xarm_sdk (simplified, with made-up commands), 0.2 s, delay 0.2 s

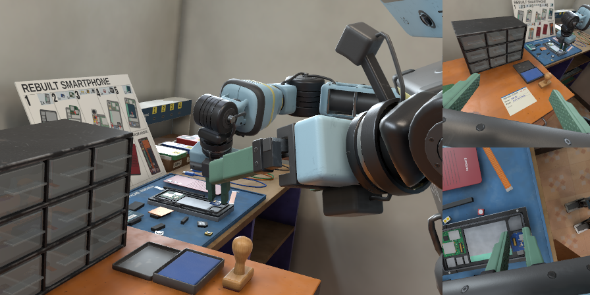R 529 -182 51, -6 -33 -94, -98 20 -1, 21. L 371 445 289, 64 -64 -42, -74 -66 -13, 110. Base. Camera 340 923 419, 17 -96 -22, -97 -20 10
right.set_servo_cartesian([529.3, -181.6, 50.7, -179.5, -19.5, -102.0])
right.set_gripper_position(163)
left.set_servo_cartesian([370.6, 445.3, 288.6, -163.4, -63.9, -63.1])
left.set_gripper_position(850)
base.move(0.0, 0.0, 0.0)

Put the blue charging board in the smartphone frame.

right.set_servo_cartesian([529.3, -181.9, 47.5, -179.5, -19.5, -102.2])
right.set_gripper_position(131)
left.set_servo_cartesian([370.5, 445.6, 288.5, -163.4, -63.9, -63.1])
base.move(0.2, -0.3, 0.0)
